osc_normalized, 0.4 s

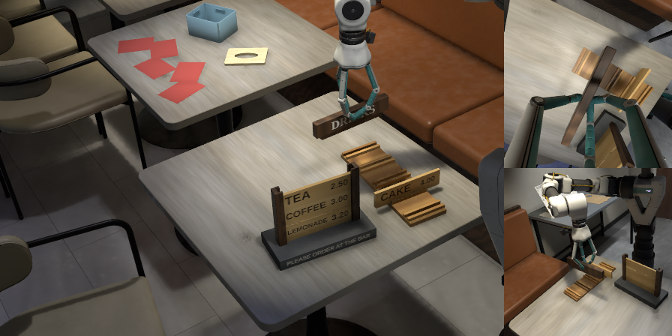R 611 -122 932, 1 2 -100, -96 29 0, 10, tips 0 -19 199, 7 5 196, 0 6 198. Camera -511 1035 2005, 64 -48 -60, -65 -75 -9

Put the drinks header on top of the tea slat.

[-0.242, 0.489, 0.185, 0.027, -0.015, -0.031, 0.68, 0.000, 0.000, 0.000, 0.000, 0.000, 0.000, -0.008, -0.007, 0.001]
